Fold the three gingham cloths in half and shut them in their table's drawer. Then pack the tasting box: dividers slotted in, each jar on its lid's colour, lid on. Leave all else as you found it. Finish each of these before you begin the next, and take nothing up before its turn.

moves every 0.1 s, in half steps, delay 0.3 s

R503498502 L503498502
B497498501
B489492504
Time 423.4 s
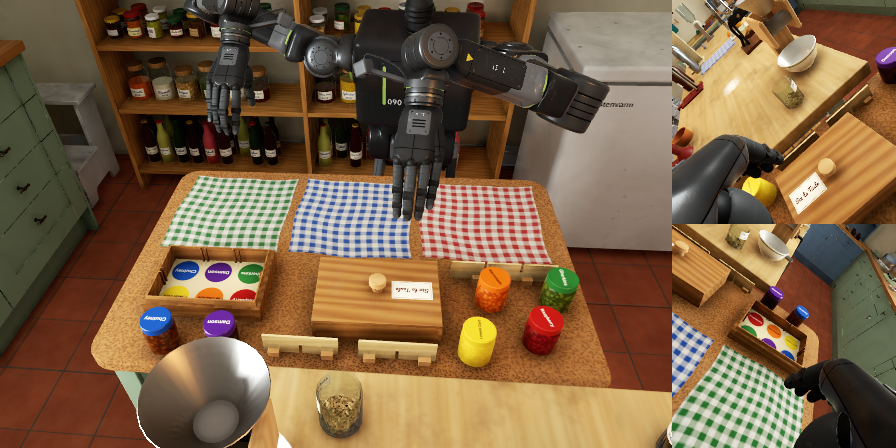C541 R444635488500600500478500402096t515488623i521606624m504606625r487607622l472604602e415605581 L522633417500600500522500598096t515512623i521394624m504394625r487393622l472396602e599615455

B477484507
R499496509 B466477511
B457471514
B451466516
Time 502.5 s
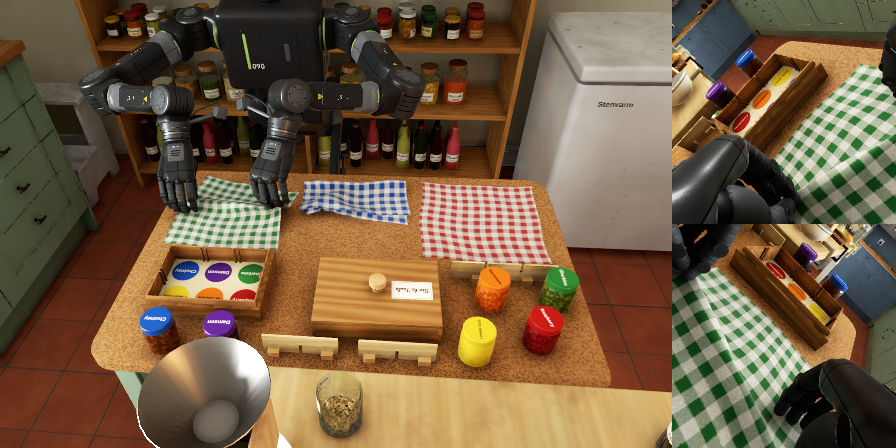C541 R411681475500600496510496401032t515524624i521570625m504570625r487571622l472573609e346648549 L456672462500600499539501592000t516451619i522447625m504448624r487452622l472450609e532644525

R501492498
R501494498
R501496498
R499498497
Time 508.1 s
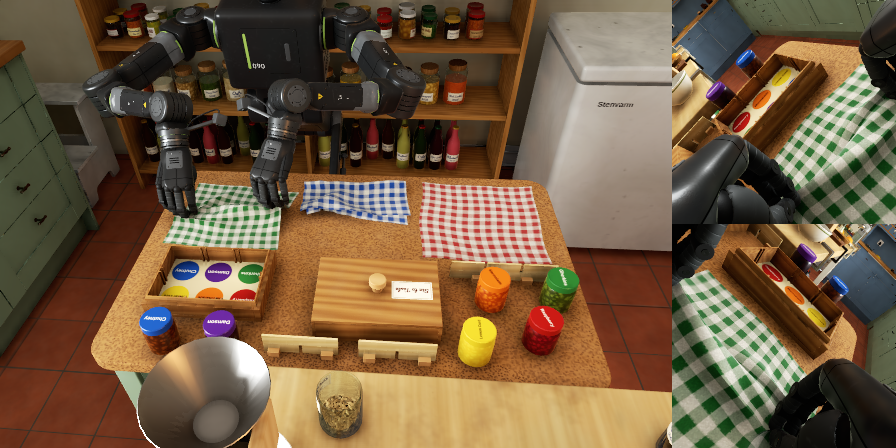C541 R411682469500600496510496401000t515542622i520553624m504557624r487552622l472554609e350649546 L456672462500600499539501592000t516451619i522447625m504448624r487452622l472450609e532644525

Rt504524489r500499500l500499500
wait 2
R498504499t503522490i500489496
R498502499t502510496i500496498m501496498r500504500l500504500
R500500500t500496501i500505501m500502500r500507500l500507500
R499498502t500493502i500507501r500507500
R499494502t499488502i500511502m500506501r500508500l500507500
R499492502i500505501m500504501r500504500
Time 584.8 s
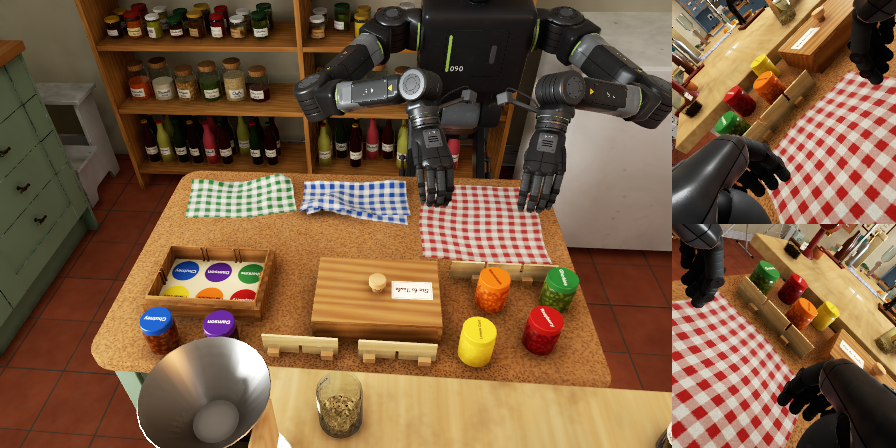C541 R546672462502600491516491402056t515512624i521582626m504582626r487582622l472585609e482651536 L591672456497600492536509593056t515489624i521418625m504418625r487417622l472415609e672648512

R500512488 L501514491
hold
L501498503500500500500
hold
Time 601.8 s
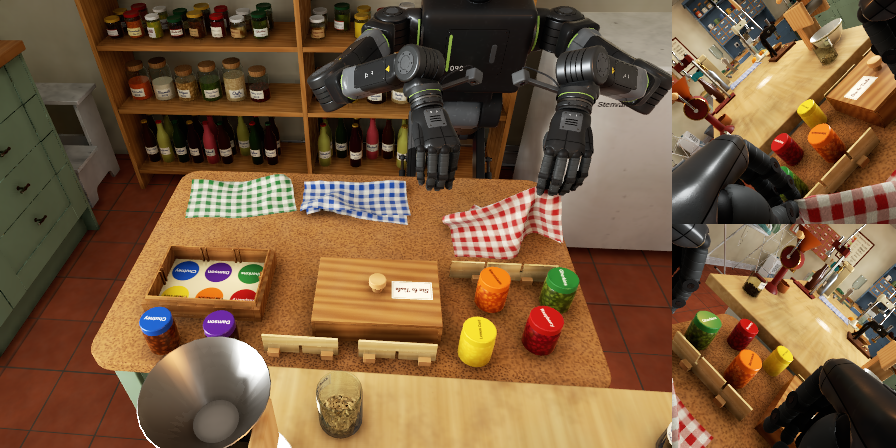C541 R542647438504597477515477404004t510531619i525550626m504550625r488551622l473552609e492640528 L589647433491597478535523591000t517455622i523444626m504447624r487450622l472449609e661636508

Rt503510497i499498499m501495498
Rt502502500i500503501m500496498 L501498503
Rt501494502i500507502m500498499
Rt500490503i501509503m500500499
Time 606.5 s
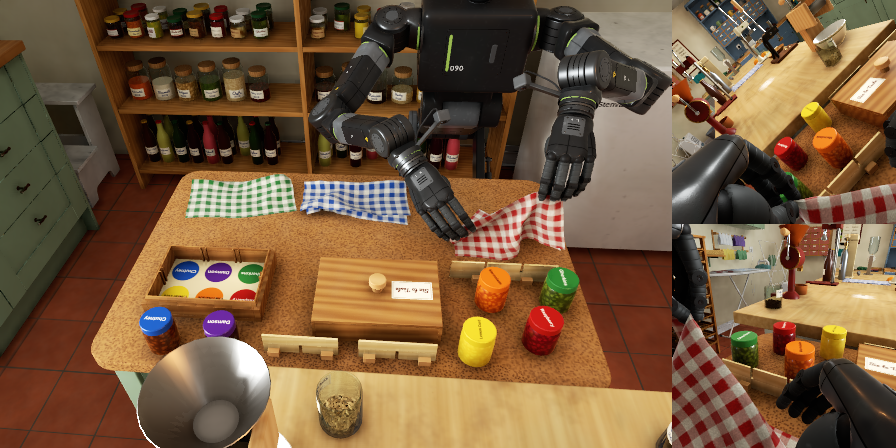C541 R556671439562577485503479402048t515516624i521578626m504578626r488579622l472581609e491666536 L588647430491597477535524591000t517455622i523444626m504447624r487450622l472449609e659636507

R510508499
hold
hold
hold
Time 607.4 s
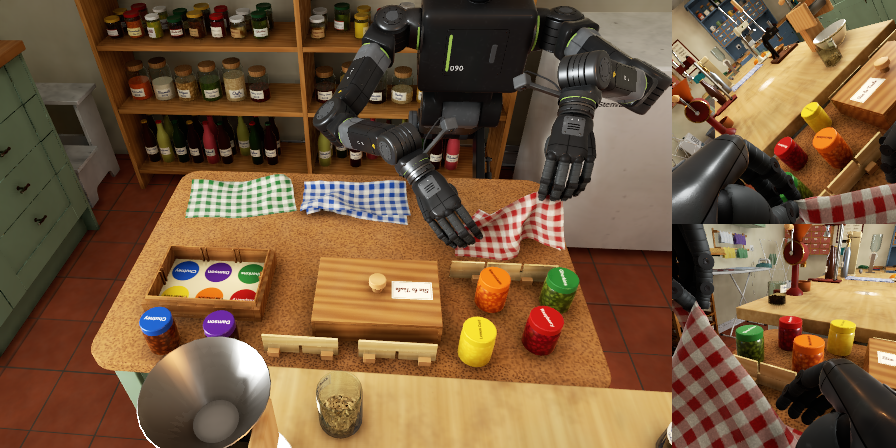C541 R559675438562577485503479402045t515517624i521576626m504576625r488577622l472579609e493668535 L588647430491597477535524591000t517455622i523444626m504447624r487450622l472449609e659636507

Rt500501500i500499500m500499500r500497500l500497500
Rt500501500i500498500m500498500r500498500l500498500
Rt500503500i500498500r500496500l501496500
Rt501511498i500493499m500496499r500497500l501496500
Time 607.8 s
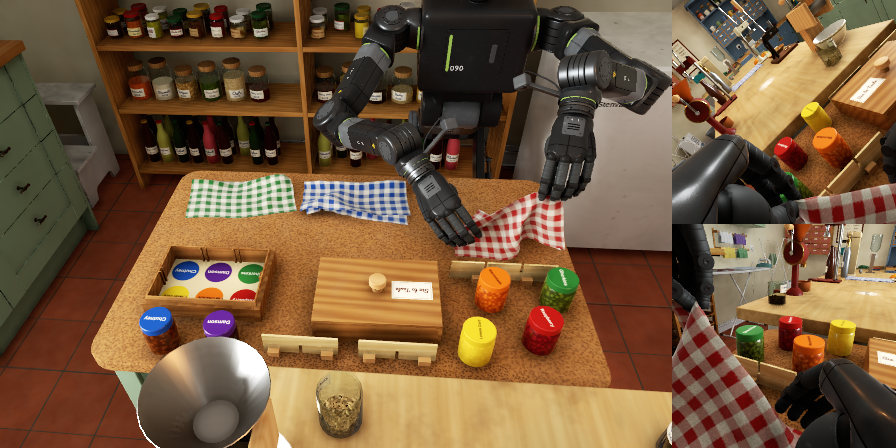C541 R559674438562577485503479402038t515521624i521573625m504574625r488573622l472575609e493668535 L588647430491597477535524591000t517455622i523444626m504447624r487450622l472449609e659636507

Rt500500501i500499500m500499500r500499500l500499500
Rt500507499i500496499m500497500r500497500l500497500
Rt499497501i500500501m500499500r500501500l500501500
Rt500502500i500499500r500497500l500497500
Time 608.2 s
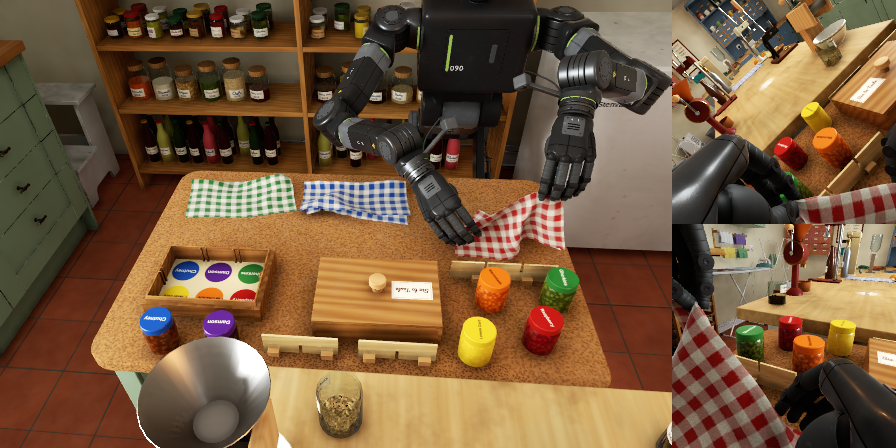C541 R559674438562577485503479402027t516528623i521568625m504571625r488568622l473570609e493668535 L588647430491597477535524591000t517455622i523444626m504447624r487450622l472449609e659636507

Rt501511497i500494499m500497499r500497500l500497500
Rt500500501i500498500m500496501r500499500l500499500
Rt500507498i500495499m500498500r500497500l500497500
Rt501514496i500491498m500496499r500497500l500497500
Rt502524491i500486496m500494498r500496500l500496500
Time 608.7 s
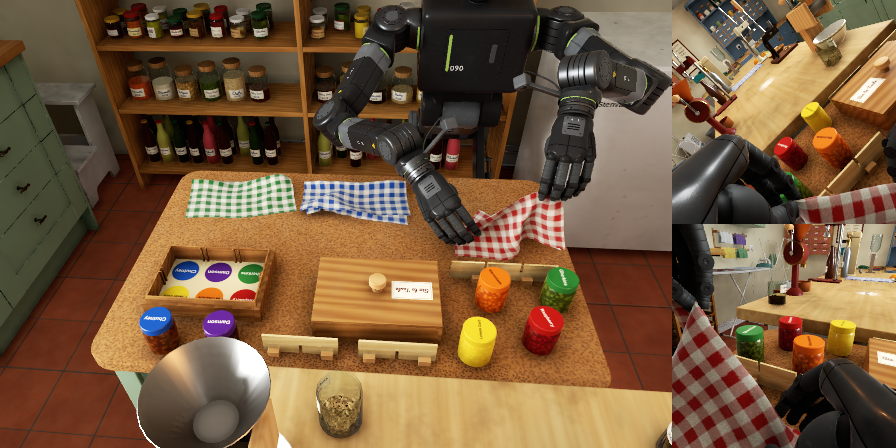C541 R559674438562577485503479402022t515530623i521566625m504569625r488566622l472568609e493668535 L588647430491597477535524591000t517455622i523444626m504447624r487450622l472449609e659636507

Rt502520492m501494498r500497500l500497500
Rt502515494i499490497m501494499r500496500l500497500
Rt502513494i499489496l500497500
Rt502515493i499487496m500495499r500497500l500497500
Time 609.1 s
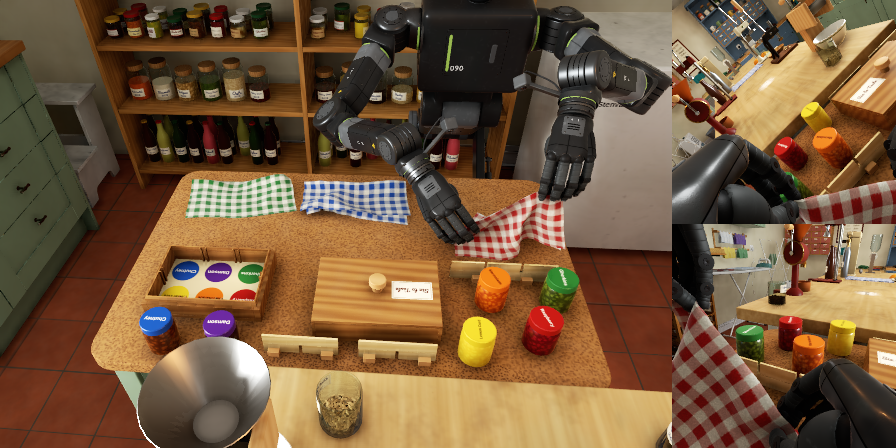C541 R559674438562577485503479402002t516544620i521558623m504564624r488563622l472564609e493668535 L588647430491597477535524591000t517455622i523444626m504447624r487450622l472449609e659636507

Ri499486495m500495498r500497500l500497500
Rt503516492m500494498
Rt503517492i499485495m500494498r500498500l500498500
Ri499485494
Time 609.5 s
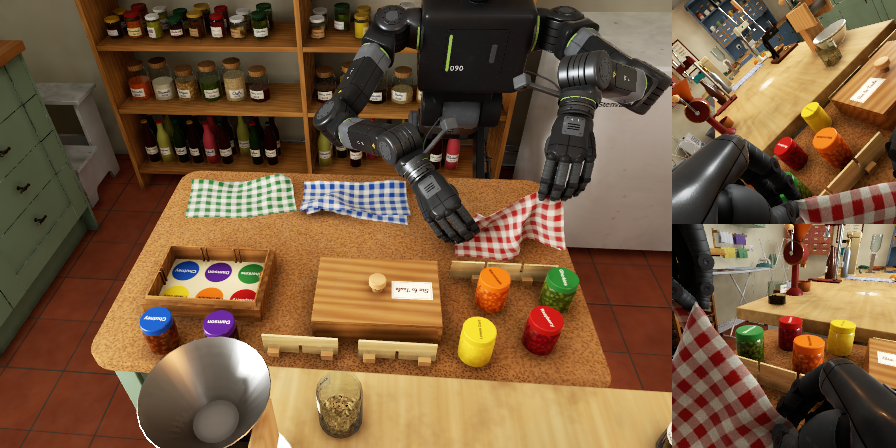C541 R559674438562577485503479402000t516546620i521558624m505561624r488559622l472561609e493668535 L588647430491597477535524591000t517455622i523444626m504447624r487450622l472449609e659636507

Rt503518491m500494498r500498500l501498500
Ri499484494m500493498
hold
Rt503519491r500499500l500499500
Ri500483493m501493497r500499500l500499500
Rt503520490l500498500
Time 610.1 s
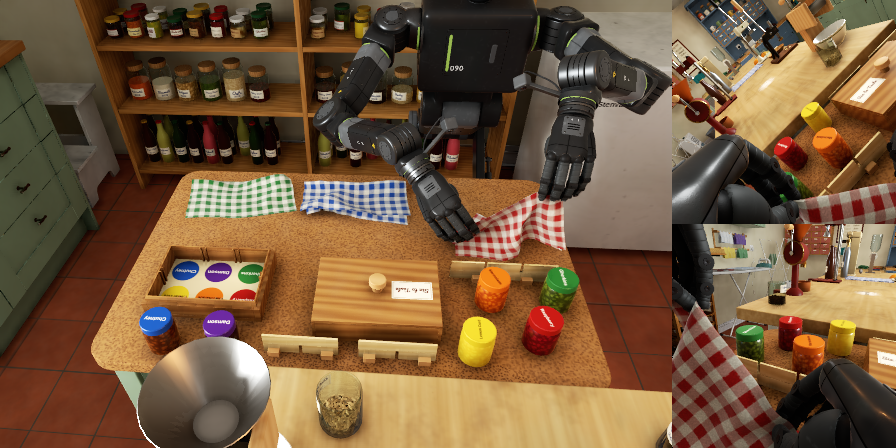C541 R559674438562577485503479402000t515546621i520558625m504559625r488555622l473557609e493668535 L588647430491597477535524591000t517455622i523444626m504447624r487450622l472449609e659636507

Rt503520490r500499500
hold
Rm500493497
hold
Rr500499500
hold
R501496503501498503500
R497492501500498504500 L500498500
R491484499499496509500 L501498498
R488480497498496515500 L501498498500502500500
R483474497497496520500 L501498498
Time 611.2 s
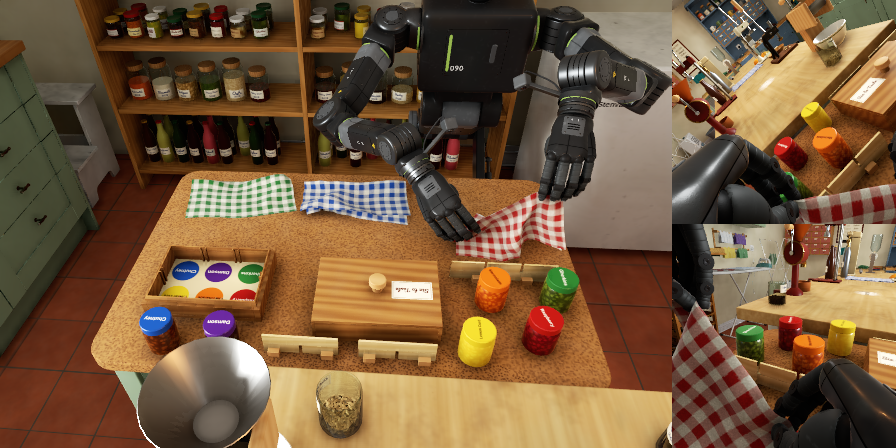C541 R559674438562577486503479402000t516547621i523558625m504557624r488552622l473555609e493668535 L588647430491597477535524591000t517455622i523444626m504447624r487450622l472449609e659636507

R485472498497496520500 L499498497
R483472497497496520500 L501500498500502500500
R486472496496496518500 L500498500
R489472495496498518500 L501498503500504500500
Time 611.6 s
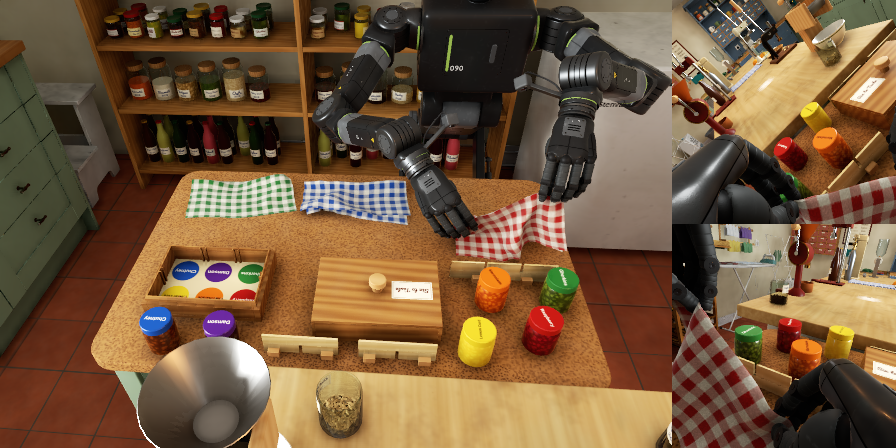C541 R557672437556582486507479403000t516547621i523558625m504557624r488552622l473555609e493664533 L588647429491597478536524590000t517455622i523444626m504447624r487450622l472449609e659636507

R490470496496498518500
R489470498496498521500 L501498503499504502500
R489468498494498520500
R491470499494500520500
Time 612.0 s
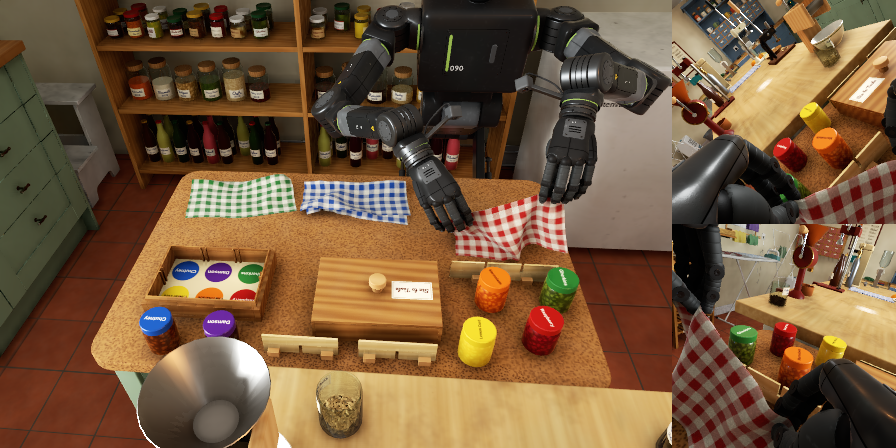C541 R553667436546588485512478403000t516547621i523558625m504557624r488552622l473555609e493659531 L588647428491597478537524590000t517455622i523444626m504447624r487450622l472449609e659636507

R492468497496500518500 L502496501500502500500
R494470499496498518500 L502496501500504500500
R495468497497498517500
R497468498497498517500i497482493 L501498503
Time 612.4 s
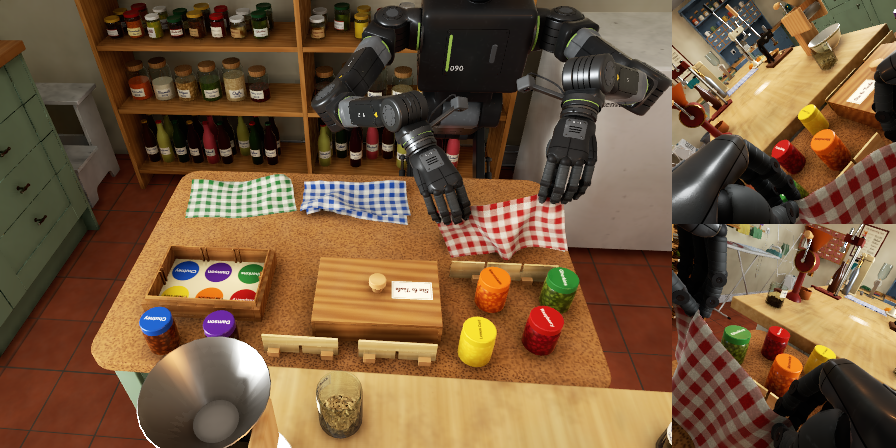C541 R551662435534593483516477404000t516547621i523558625m504557624r488552622l473555609e493653530 L588647428490597478538524589000t517455622i523444626m504447624r487450622l472449609e659636507

R495468497497500517500 L501498503500502500500
R497468498495500516500t503519490
R497468498496500514500m501494498
R499468497496498514500t504520490l500499500 L501498503500502500500
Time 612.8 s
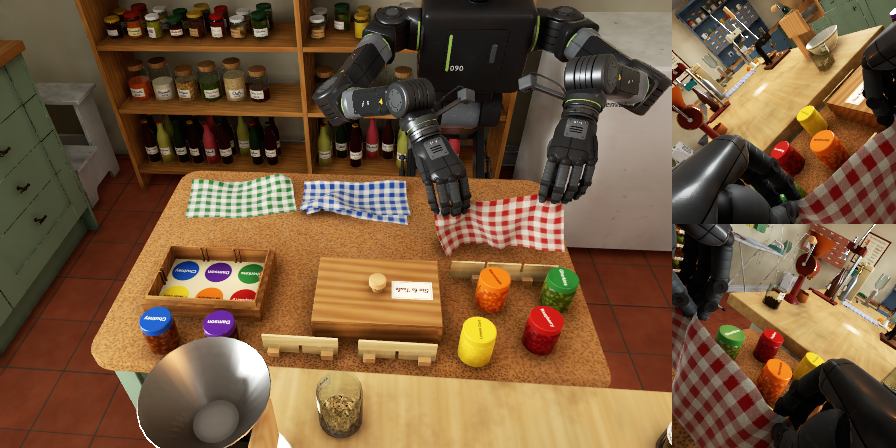C541 R549657434523595481520476405000t516547621i522558626m504557624r488552622l473555609e495648528 L588647428490597478540524588000t517455622i523444626m504447624r487450622l472449609e659636507

R500476500498498511500
R500484500499500509500r500499500
R499492502i500481492e501488498
Rm500493497
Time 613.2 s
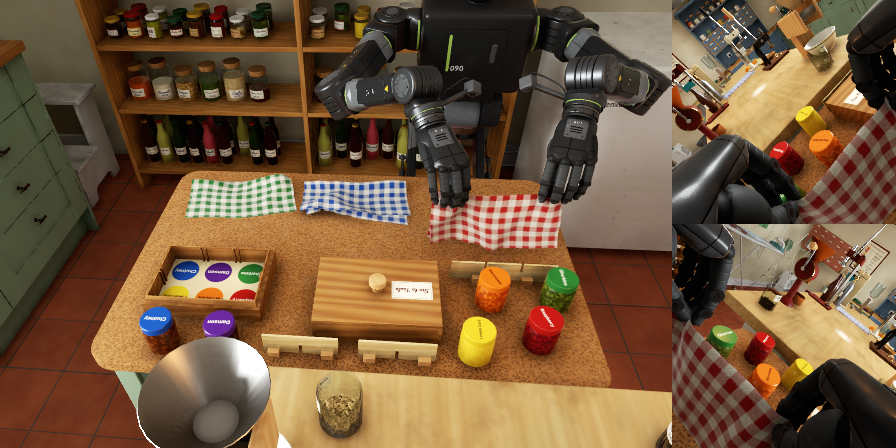C541 R548651433514597479522476406000t515547621i520558626m504556624r488552622l473554609e496643526 L588647428490597478541524588000t517455622i523444626m504447624r487450622l472449609e659636507

R501496503
Rt502520489l500499500
hold
Rr500499500
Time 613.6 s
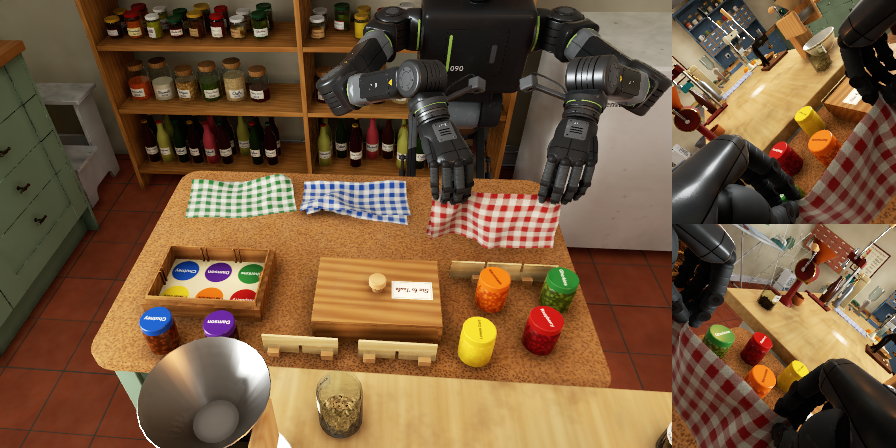C541 R548649433510597478523477406000t516548621i523558626m504556625r488551622l473554609e497641526 L588647428489597479542524588000t517455622i523444626m504447624r487450622l472449609e659636507

hold
hold
hold
hold
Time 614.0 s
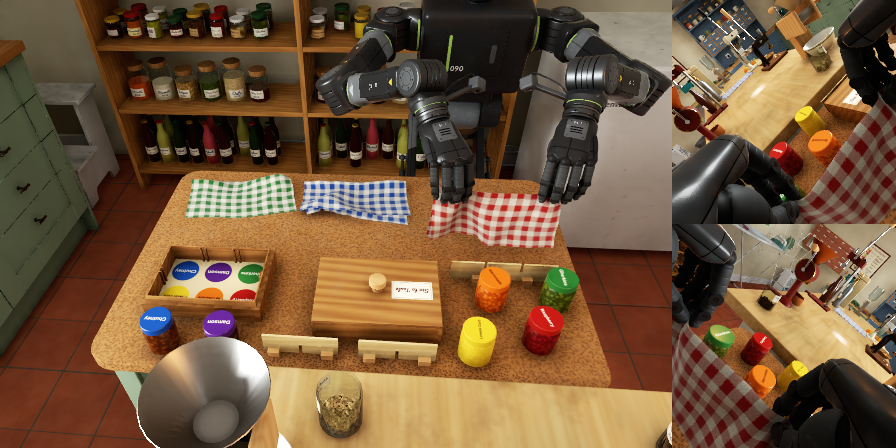C541 R548649433510597478523477406000t517548621i524557626m503555624r488551622l473553609e497641526 L588647428489597478542524588000t517455622i523444626m504447624r487450622l472449609e659636507

hold
R500504504497500501500 L500504504498500499500
R500512504496502502500 L499512509
R497520508495504504500 L499522516497500501500
R498522511494504506500 L499524521496500502500
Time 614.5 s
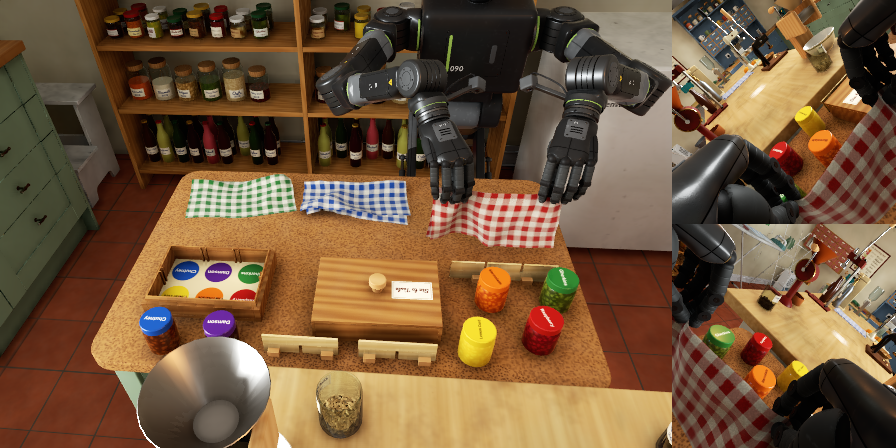C541 R548649433510597478523477406000t517548621i524557626m503555624r488550622l473553609e497641526 L588647428489597478542524588000t517455622i523444626m504447624r487450622l472449609e659636507

R498520515494504506500 L501522524
R500518519493502503500 L501516529496498502500
R501512524494502501500 L503510533496498502500e526508507
R503510530496502500500 L504510535494498501500e528510508
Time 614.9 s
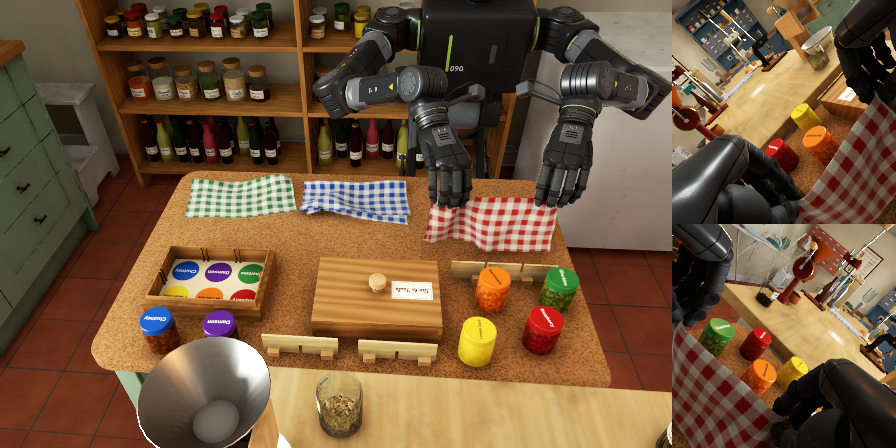C541 R548653434507597475522474406000t517548621i524557626m503555624r488550622l473553609e495643527 L588652431489597476541526587000t517455622i523444626m504447624r487450622l472449609e662639508

R504508535496502500500 L506508536494500501500
R505506541495500497500 L506508539494500501500
R506506544495500497500 L507506542495500504500
R506506544495500497500 L505506541495498504500
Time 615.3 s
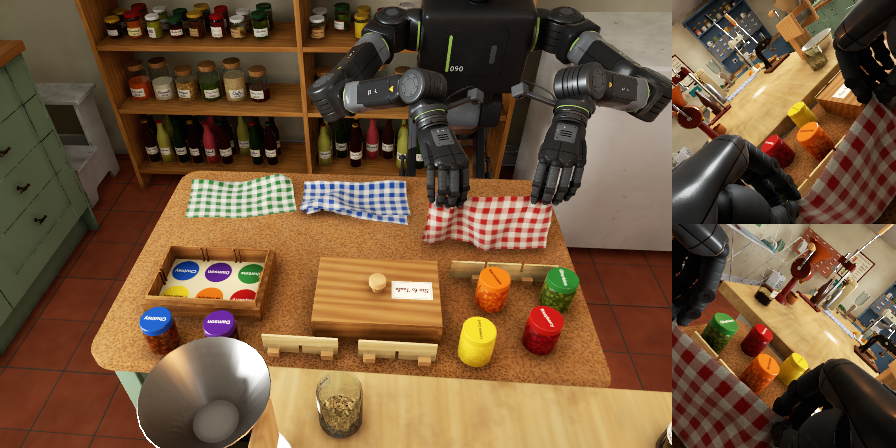C541 R548656438506596471521471407000t517548621i524557626m503555624r488550622l473553609e492647529 L588654436488596473540529587000t517455622i523444626m504447624r487450622l472449609e667642509

R504508543494502499500 L506508539495498504500
R506510539494502499500 L506510536494498501500
R504510535494502499500e481512519 L506512536494498501500
R504512535494500499500e481512519 L503514537494500501500
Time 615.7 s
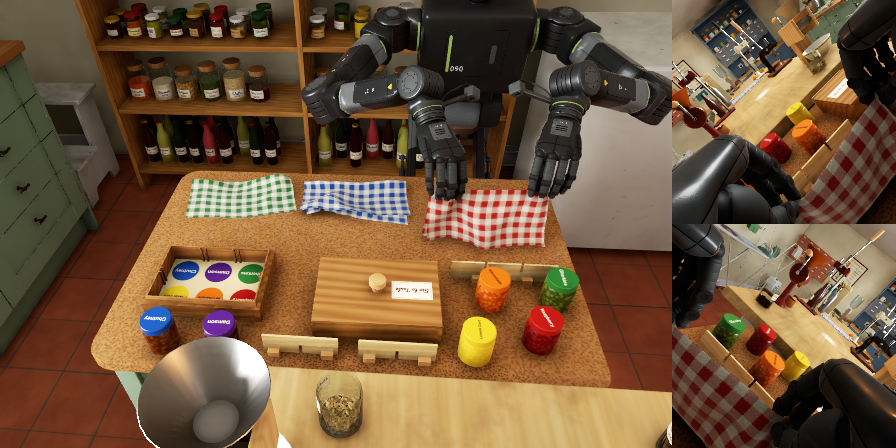C541 R549658446508594468520467408000t517548621i524557626m503555624r488550622l473553609e487650533 L589656444487594470539533586000t517455622i523444626m504447624r487450622l472449609e672645511

R504514535494500499500e481512519 L504514535493500503500
R504518535494500499500 L502516534493500503500
R503516533494500499500 L503518533495498504500
R503516533494502499500 L505518534495498504500
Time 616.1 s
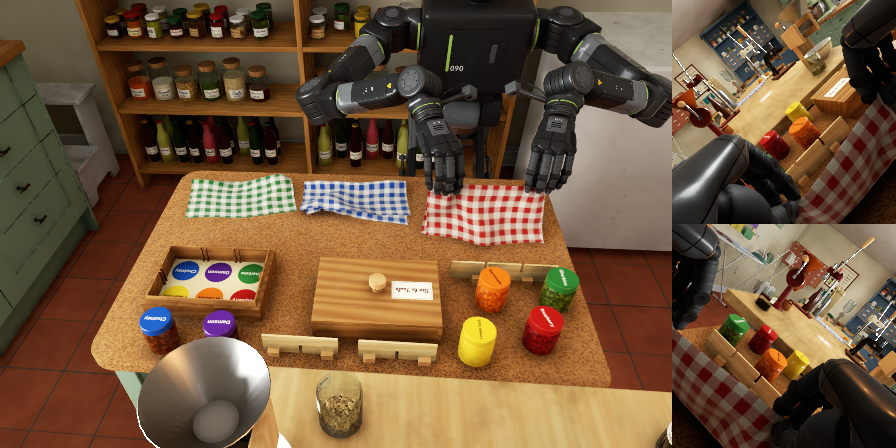C541 R549660452508593463519463409000t517548621i524557626m503555624r488550622l473553609e483653537 L590658450486593466538537585000t517455622i523444626m504447624r487450622l472449609e676648514

R503518533494502499500 L505518534493500503500
R505520534494502499500 L506518532493500503500
R504520531494500499500 L504522531494498501500
R505520529494500499500 L503522530494498501500
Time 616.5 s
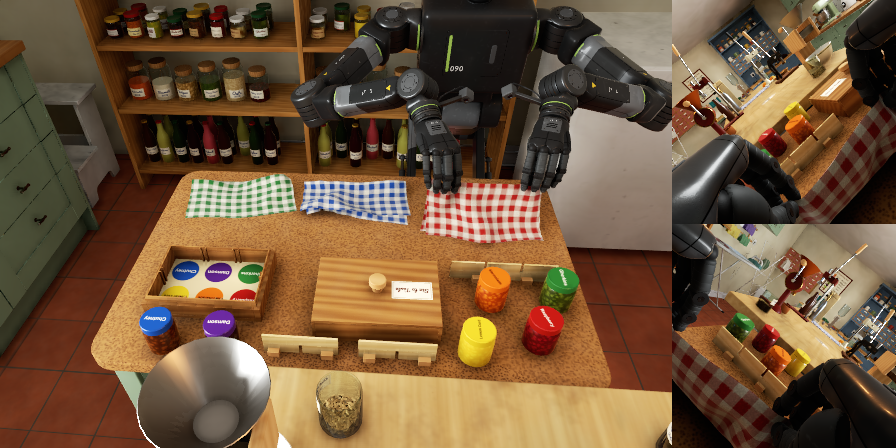C541 R550664458509591460517459411000t517548621i524557626m503555624r488550622l473553609e480657540 L591662456484591462536541584000t517455622i523444626m504447624r487450622l472449609e679652516

R504522528493502500500 L503524530493498503500
R504524528493502500500 L504524528493498503500
R504526528493502500500 L504526528493498503500
R502524527494502499500 L503526525494498501500e512518515
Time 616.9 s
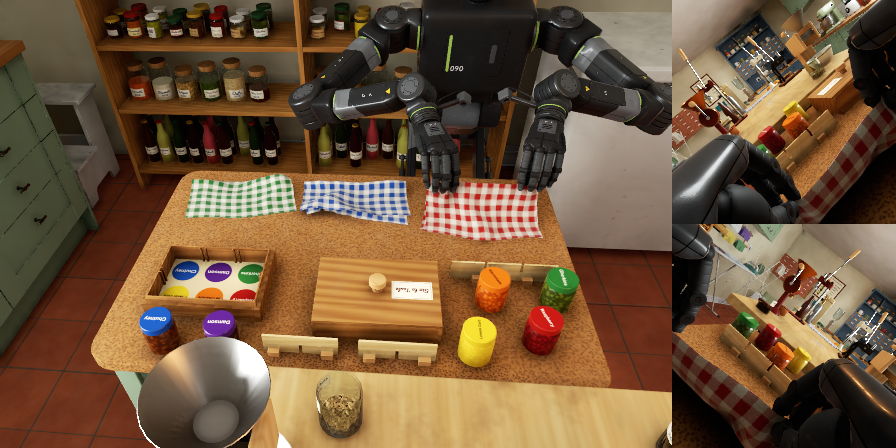C541 R551668463509589456517455412000t517548621i524557626m503555624r488550622l473553609e477661544 L591666461483589458535545582000t517455622i523444626m504447624r487450622l472449609e682657519

R504524528 L503526525494500501500e512516515
R504522528496500500500 L504522528496500502500e510514514
R504522528 L503522530
R503518530 L503518530
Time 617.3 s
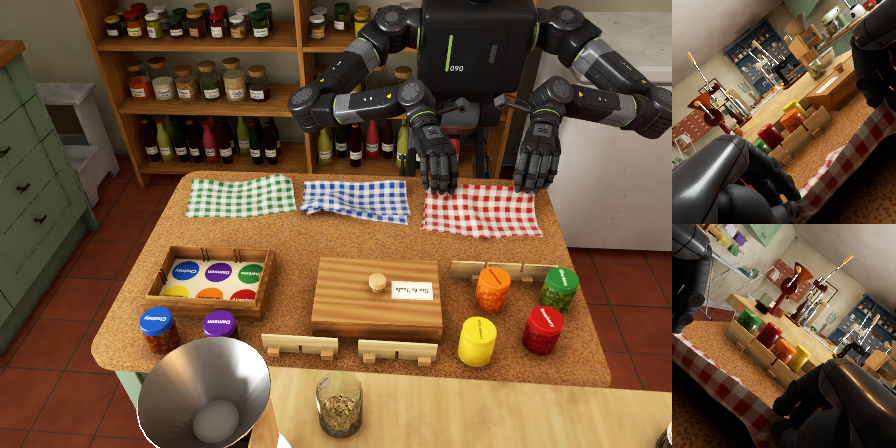C541 R551673468509587452515451414000t517548621i524557626m503555624r488550622l473553609e476665548 L592671466482587455533549581000t517455622i523444626m504447624r487450622l472449609e684661522

R503516533 L503516533
R505514534 L505514534
R505512529 L504510528
R502508523 L503508521
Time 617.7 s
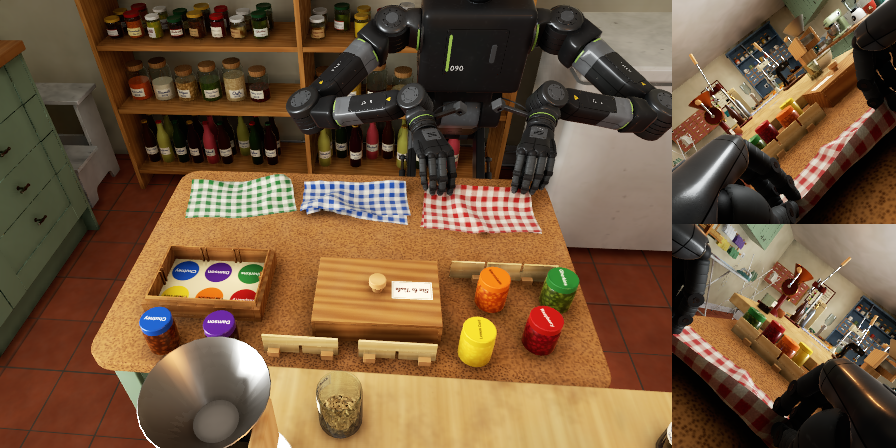C541 R552677473509586450515449415000t517548621i524557626m503555624r488550622l473553609e475669552 L592675471481586453533550580000t517455622i523444626m504447624r487450622l472449609e686664524

hold
hold
hold
R501496503t502520490
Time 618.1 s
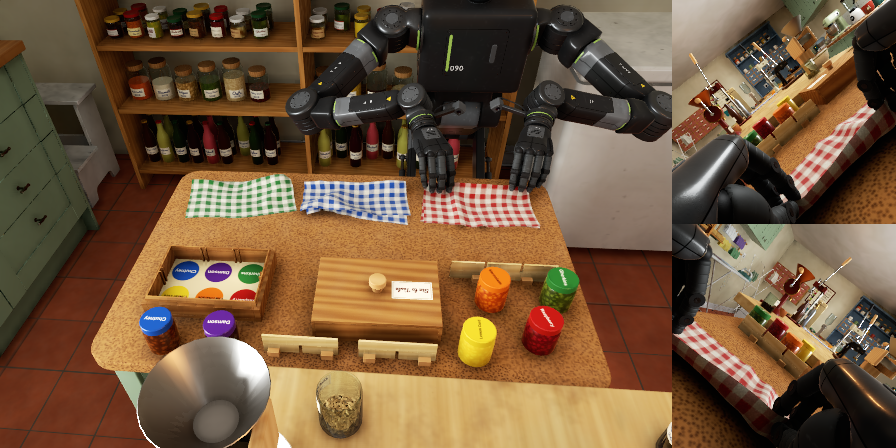C541 R552679478509586450515449415000t517548621i524557626m503555624r488550622l473553609e474671554 L593678476481587454533550580000t517455622i523444626m504447624r487450622l472449609e687666526

R501494506500502500500t501513494i496486494m501497498r500502500l500502500 Lt501484492i497513495m500503498r500498500l500498500
R502494508t499498500i497495498m501502500r500507500l500506500 Lt499499499i498503498m500497500r500493500l500494500
R502494508t499489503i498500499m500503501l500507500 L501498503t499508502i498499500m500496501r500493500
R500494507t499482503i498505499m500508501r500507499l498510500 Lt499515502i499493500m500490502r501493499l500489500
R500494507t500485503i498503499m500505501r500504500l500505500 L500498504t499511502i499497500m500495501r500496500l500495500
R501494506t500488501i499507500m500507500r500508500l500508500 Lt500510501i500493500m500493501r500492500l500493500
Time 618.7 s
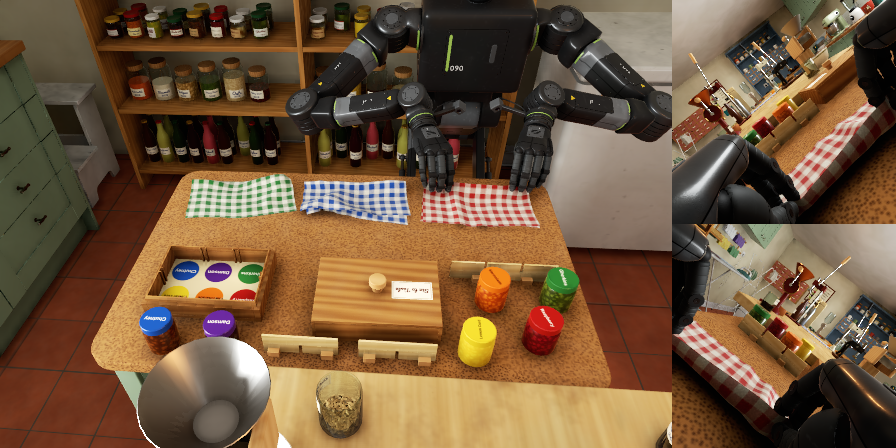C541 R552679479509586450515450415000t516548621i523558626m504555624r488553622l473555609e474671554 L593678476481587454533550580000t516455622i522444626m504447624r487448622l472447609e687666526

R501494506t500497500i500503500m500502500r500505500l501503500 Lt500502500i500499500m500499500r500496500l500497500
R501494506t500495500i501507501m500506500r500508500l500507500 L501496503t500506500i500494500m500494500r500492500l500492500
R500494507 Lt500505500i500494500m500495500r500494500l500493500
Rl500504500 Li500495500m500495500
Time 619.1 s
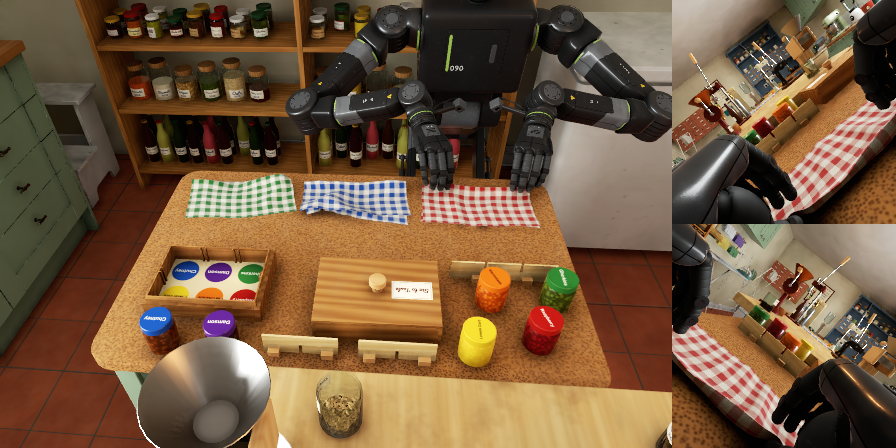C541 R552678480509586450514450415017t515530624i520562625m504562625r488561622l472564609e474671554 L593678476481587454533550580014t515468625i521439625m504438626r487440621l472438609e687666526

Ri500501500
hold
hold
hold
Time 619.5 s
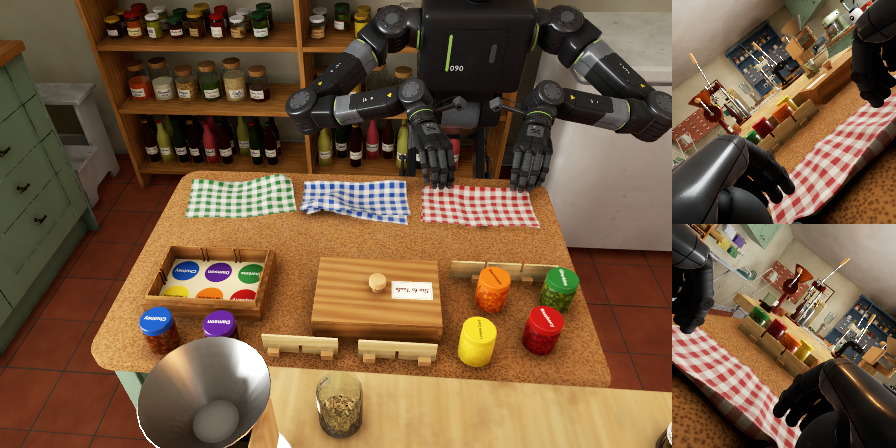C541 R552678481509586450515450415027t515526624i521568626m504568625r488568622l472571609e474671554 L593678476481587454533550580026t515474625i521432625m504432626r488432621l472430609e687666526

R503498511502500501500t500499500i500501500m500501500r500501500l500501500e497494498 L503498511t500501500i500499500m500499500r500499500l500499500
R503498521t500497500i500503500m500503500r500503500l500502500e496492500 L505496522501500498500t500502500i500498500r500498500
R503494533504500500500m500503500r500503500l500503500 L508494533504500498500t500503500i500497500m500497500r500497500l500497500
R502492539506500501500 L507492538506500499500t500502500i500498500m500499500r500498500l500499500
R502490534509500501500t500497500i500503500m500503500r500503500l500504500 L506490532507500497500t500504500i500496500m500496500r500496500l500496500
R502488523511500502500l500502500 L503488521509500496500t500502500i500499500m500498500r500499500l500498500
